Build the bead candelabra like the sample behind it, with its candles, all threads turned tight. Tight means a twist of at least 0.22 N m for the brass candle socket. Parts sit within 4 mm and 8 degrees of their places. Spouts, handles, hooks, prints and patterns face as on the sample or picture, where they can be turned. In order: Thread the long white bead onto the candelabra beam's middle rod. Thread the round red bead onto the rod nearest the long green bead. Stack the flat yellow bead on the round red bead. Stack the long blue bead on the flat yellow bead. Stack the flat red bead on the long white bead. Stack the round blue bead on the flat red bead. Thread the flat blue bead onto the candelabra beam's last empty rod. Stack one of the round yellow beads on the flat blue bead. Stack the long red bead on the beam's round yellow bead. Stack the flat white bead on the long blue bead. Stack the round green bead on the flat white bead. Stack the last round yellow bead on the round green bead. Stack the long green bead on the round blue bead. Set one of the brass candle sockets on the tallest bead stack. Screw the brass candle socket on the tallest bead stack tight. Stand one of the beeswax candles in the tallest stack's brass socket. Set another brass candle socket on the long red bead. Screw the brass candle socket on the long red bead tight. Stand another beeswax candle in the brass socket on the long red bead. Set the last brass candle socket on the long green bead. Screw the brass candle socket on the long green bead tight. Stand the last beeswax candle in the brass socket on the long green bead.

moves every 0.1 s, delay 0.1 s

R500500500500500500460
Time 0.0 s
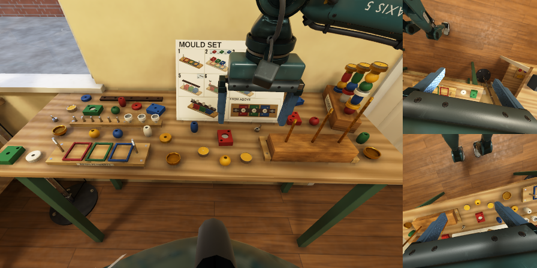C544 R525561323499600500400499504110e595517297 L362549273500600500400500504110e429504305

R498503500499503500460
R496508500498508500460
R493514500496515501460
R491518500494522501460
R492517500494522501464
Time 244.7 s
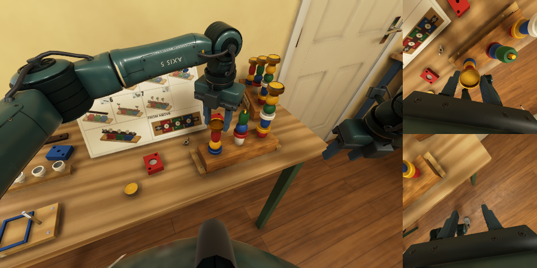C544 R585592325501597526600500496053e633536254 L510587346500600500585500448046e443539314

L500500500501544499500
L500500500501553499500
L500500500501556500500
L500500500501557500500
L500500500501557500500
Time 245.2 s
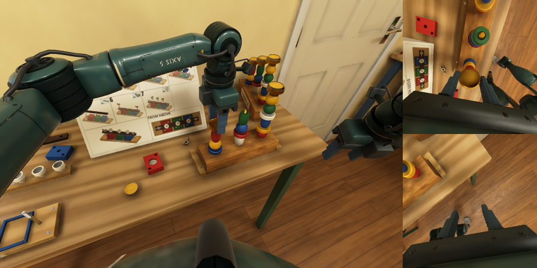C544 R585592325501597526600500496053e633536254 L510587346500600500525499403046e443539314

L500500500502557500500
L500500500502556500500
L500500500502556500500
L500500500502557499500
L500500500501557499500
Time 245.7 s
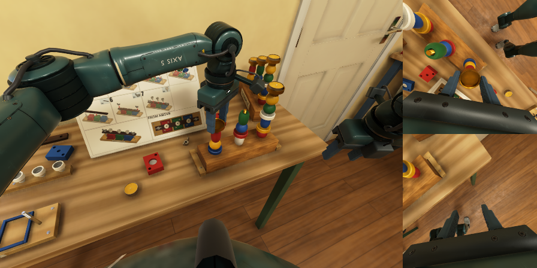C544 R585592325501597526600500496053e633536254 L510587346499600499432499427046e443538314

L500500500501557499500
L500500500501557499500
L500500500501557499500
L500500500501556499500
L500500500500556499500
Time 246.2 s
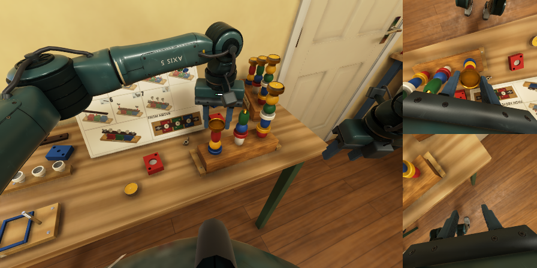C544 R585592325501597526600500496053e633536254 L510587346499600500402499520046e443537314

L500500500500541499500
L500500500500519499500
hold
hold
L500500500500500499510
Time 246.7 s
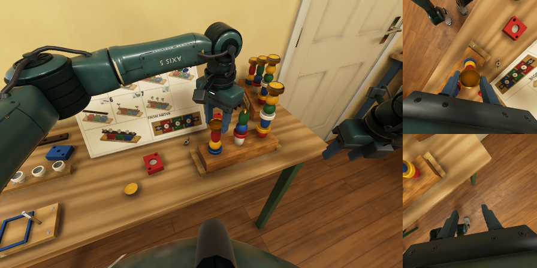C544 R585592325501597526600500496053e633536254 L510587346499600500428499569046e442537314

L500500500500500499509
hold
hold
L501500500499493500500
L500500500499473500500
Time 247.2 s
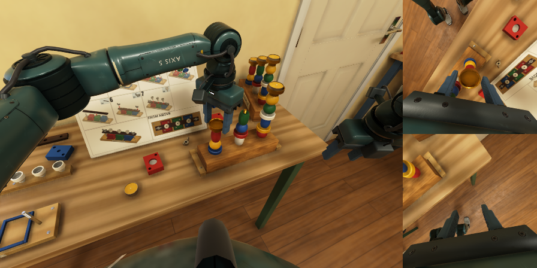C544 R585592325501597526600500496053e633536254 L510587346500600500428500569055e442537314

L500500500499454500500
L500500500500445500500
L500500500499444500500
L500500500499443500500
L500500500499443500500
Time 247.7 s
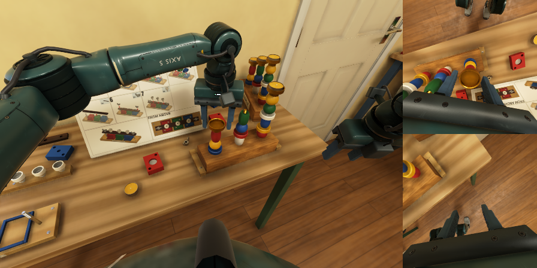C544 R585592325501597526600500496053e633536254 L510587346500600500400500502055e442537314

L500500500500444500500
L500500500499444500500
L500500501499443500500e500504500
L501500500499443500500
L501500500499443500500
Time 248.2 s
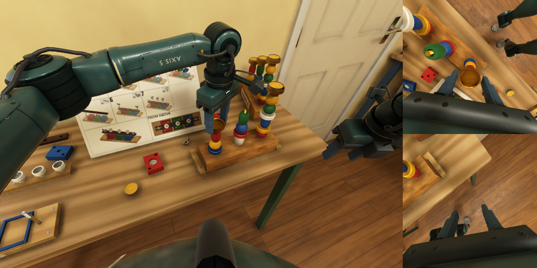C544 R585591325501597526600500496053e633535254 L510586346500600500445500416055e442538314

L500499500500444500500
L499500500500444500500
L500500500499443500500
L500500500499443500500
L500500500499444500500
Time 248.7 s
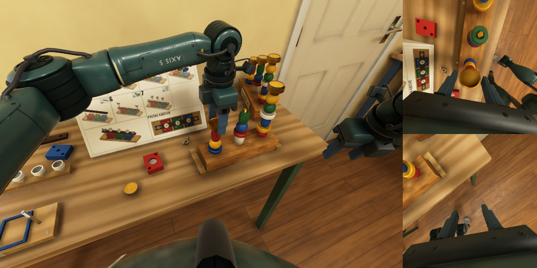C544 R585591325501597526600500496053e633535254 L510586346500600500542500409055e442538314

L500500500499444500500
L500500500499443500500
L500501500499443500500
L500501500499444500500e501505500
L500500500499444500500
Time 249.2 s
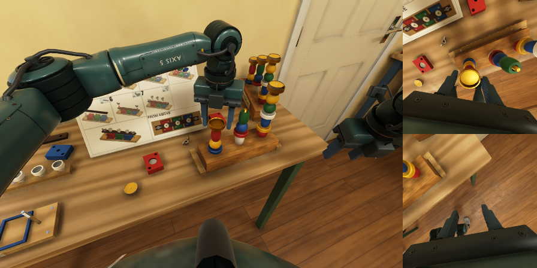C544 R585591325501597526600500496053e633535254 L510586346500600500599500487055e442539314

L500500500499443500500
L500500500500443501500
L500500500499443501500
L500500500499444500500
L500500500499450500500
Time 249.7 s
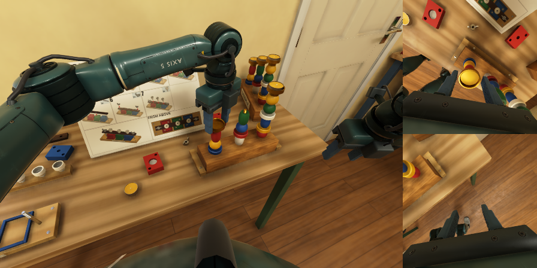C544 R585591325501597526600500496053e633535254 L510587346500600500563500577055e443541314

L500500500500470500500
hold
hold
L500500500500500500486
hold
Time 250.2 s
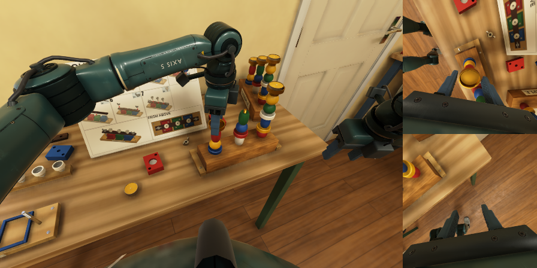C544 R585591325501597526600500496053e633535254 L510587346500600500522500598055e443541314

hold
hold
L500500500500501500500
L500500500500517500495
L500500500500538500500
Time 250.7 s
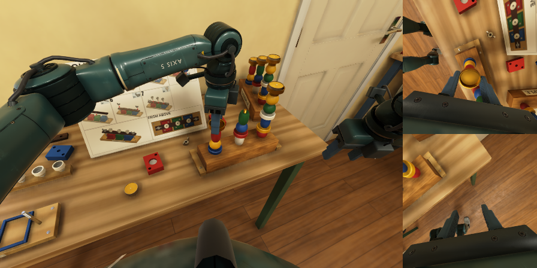C544 R585591325501597526600500496053e633535254 L510587346500600500524500597045e443541314

L500500500501552500500
L500500500501556500500
L500500500501557500500
L500500500501557500500
L500500500501556499500
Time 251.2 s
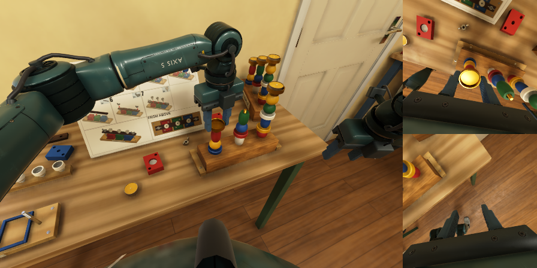C544 R585591325501597526600500496053e633535254 L510587346499600499592501539045e443540314

L500500500501556499500
L500500500501557499500
L501500500501557499500
L501500500501557499500
L500500500501557499500
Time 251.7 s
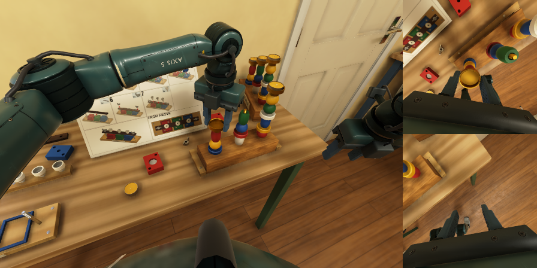C544 R586591325501597526600500496053e633535254 L510587346499600500582501443045e443539314

L500500500500557499500
L500500499500556500500
L500500499500556500500
L500500499501557500500
L500500499501557500500
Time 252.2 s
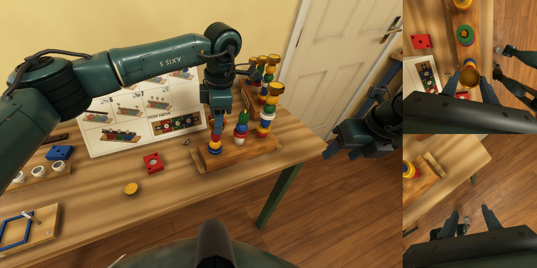C544 R585591325501597526600500496053e633535253 L510587346500600500496500400045e442538314

L500500500501557500500
L500500500501557500500
L500500500501557500500
L500500500501556499500
L500500500501556499500
